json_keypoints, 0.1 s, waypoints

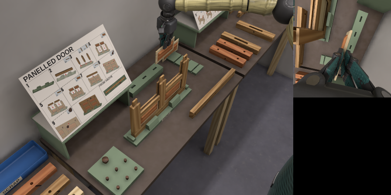R 896 -349 252, 3 -3 -100, 100 -7 3, 6. Camera 285 661 1187, 38 -54 -75, -81 -58 0
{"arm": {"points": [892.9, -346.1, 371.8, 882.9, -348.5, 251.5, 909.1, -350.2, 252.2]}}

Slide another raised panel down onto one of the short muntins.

{"arm": {"points": [866.1, -245.4, 420.9, 860.1, -244.9, 300.6, 880.5, -246.3, 301.3]}}
